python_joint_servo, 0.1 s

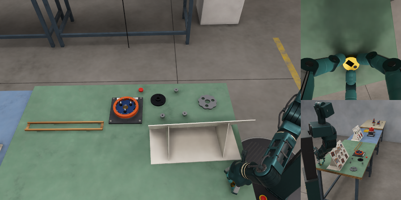R joints -99 45 42 -39 -95 -77, 68 512 815, 0 0 -100, -100 7 0, 23, tips 0 -19 152, 17 10 152, -18 10 152. Torso joints 683. Base. Camera 9 1008 1859, 48 -41 -77, -68 -73 -4
arm.servo_j([-1.731, 0.777, 0.726, -0.682, -1.665, -1.351])
arm.gripper.move(0.023)
arm.move_thumb(0.000, -0.019, 0.152)
arm.move_index(0.017, 0.010, 0.152)
arm.move_middle(-0.018, 0.010, 0.152)
torso.move(0.683)
base.move(0.000, 0.000, 0.000)

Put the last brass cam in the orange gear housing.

arm.servo_j([-1.730, 0.778, 0.729, -0.680, -1.667, -1.355])
arm.gripper.move(0.008)
arm.move_thumb(0.000, -0.011, 0.149)
arm.move_index(0.009, 0.005, 0.148)
arm.move_middle(-0.008, 0.005, 0.148)
